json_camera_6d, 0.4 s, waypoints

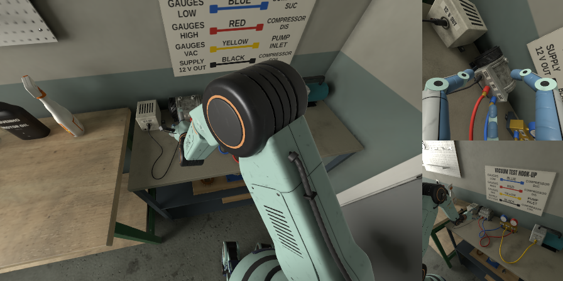R -131 -92 726, -26 -55 79, 80 -59 -15, 83, tips 0 -45 147, 39 23 147, -50 30 144. Base. Camera 668, 0 -58 -82
{"arm": {"position": [-0.131, -0.092, 0.726], "rotation": [-0.547, -0.590, -0.594, 0.795, -0.588, -0.148], "gripper": 0.083, "thumb": [0.000, -0.045, 0.147], "index": [0.039, 0.023, 0.147], "middle": [-0.050, 0.030, 0.144]}, "base": [0.000, 0.000, 0.000]}

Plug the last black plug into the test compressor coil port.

{"arm": {"position": [-0.124, -0.089, 0.663], "rotation": [-0.578, -0.657, -0.484, 0.777, -0.624, -0.080], "gripper": 0.076, "thumb": [0.000, -0.045, 0.147], "index": [0.039, 0.023, 0.146], "middle": [-0.040, 0.023, 0.147]}, "base": [0.000, 0.000, 0.000]}
